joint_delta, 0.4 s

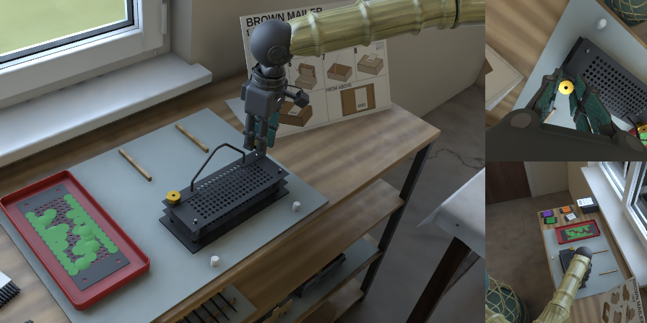R joints 131 57 45 111 -72 -75 -141, 683 -350 108, -1 0 -100, -7 100 0, 24. Torso joints 524. Base. Camera 283 406 798, 37 -65 -66, -82 -57 9

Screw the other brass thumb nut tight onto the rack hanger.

R496500497503496506504476 B500500500
